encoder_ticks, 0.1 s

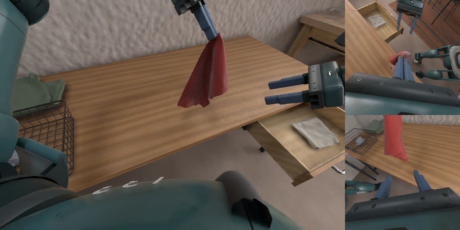R joints 85 58 -81 104 -56 52 -47, 485 -116 1034, 14 80 -58, 99 -17 1, 59. L joints 113 33 -98 73 -39 80 -59, 513 74 1146, -12 -63 -77, -99 17 1, 2. Torso joints 369. Base. Head 20 49. Camera 103 27 1294, 62 23 -75, 35 -94 0
3013,2708,1121,3227,1416,2635,1515,59,3331,2423,939,2879,1608,2958,1376,2,369,0,0,2048,2278,2602

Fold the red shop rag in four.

3000,2718,1125,3238,1421,2617,1507,59,3343,2432,936,2894,1605,2944,1405,0,369,0,0,2048,2276,2601
